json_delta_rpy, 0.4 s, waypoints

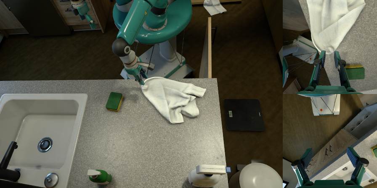R 435 59 1077, 0 0 -100, 0 100 0, 96. L 431 484 986, -16 16 -97, 90 42 -8, 26. Camera 701 983 1821, -22 -46 -86, -75 64 -15

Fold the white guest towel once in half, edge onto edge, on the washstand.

{"right": {"position": {"x": -0.1, "y": -0.1, "z": 0.1}}, "left": {"position": {"x": -18.3, "y": 29.9, "z": 22.6}, "rotation": {"roll": -1.2, "pitch": -8.8, "yaw": 24.2}, "grip": 0.30}}
